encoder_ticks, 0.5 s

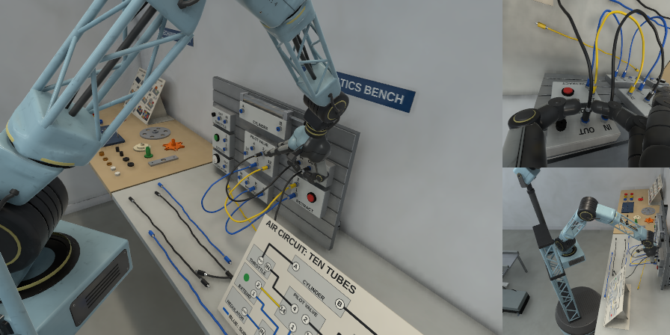R joints 63 35 32 103 1 36 -103, 652 -380 291, 32 15 -94, 40 87 28, 15, tips 0 -20 158, 30 121 160, 0 18 160, -30 119 162. Torso joints 603. Base. Camera -202 -471 769, 84 25 -49, 31 -95 5
2770,2451,2407,3220,2059,2462,882,15,0,-20,158,30,121,160,0,18,160,-30,119,162,603,0,0,2048

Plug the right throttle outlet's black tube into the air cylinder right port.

2856,2410,2482,3276,2030,2549,698,15,0,-20,158,30,123,158,0,17,160,-30,121,160,603,0,0,2048
